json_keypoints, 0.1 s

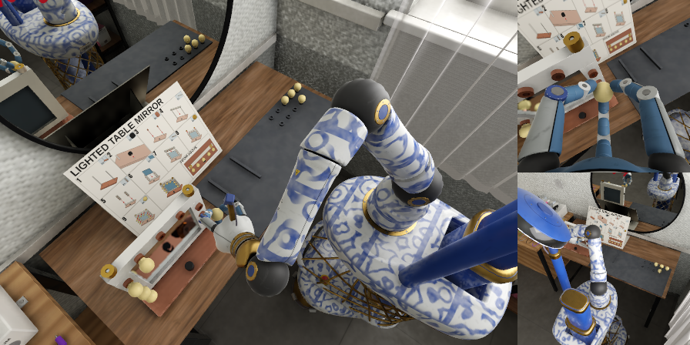R 412 350 243, 77 -26 -59, -61 -56 -56, 25, tips 0 -21 146, 16 9 146, -19 11 146. Base. Camera 171 507 905, 30 -41 -86, -80 -60 0
{"arm": {"points": [319.4, 381.4, 313.3, 425.3, 362.7, 255.5, 397.9, 337.6, 230.6], "thumb": [0.0, -20.5, 146.2], "index": [16.3, 9.4, 146.2], "middle": [-18.9, 10.6, 146.0]}, "base": [0.0, 0.0, 0.000]}

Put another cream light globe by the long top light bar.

{"arm": {"points": [293.9, 431.2, 304.1, 405.4, 427.4, 257.4, 393.8, 404.6, 241.3], "thumb": [0.0, -10.5, 142.0], "index": [4.0, 1.0, 139.2], "middle": [-5.9, 3.9, 139.8]}}
